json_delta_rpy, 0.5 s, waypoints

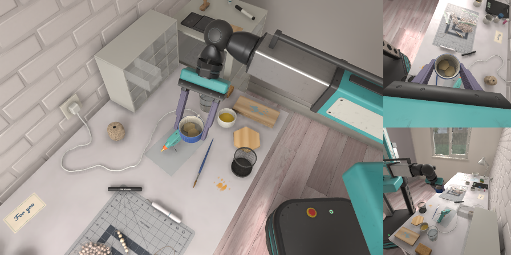R 272 643 254, -50 27 -82, 45 90 2, 73. Camera -147 662 906, 55 -3 -84, -4 -100 1

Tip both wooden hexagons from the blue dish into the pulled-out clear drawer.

{"arm": {"position": {"x": 108.9, "y": 49.1, "z": 48.4}, "rotation": {"roll": -0.4, "pitch": -9.5, "yaw": -6.7}, "grip": 0.49}}
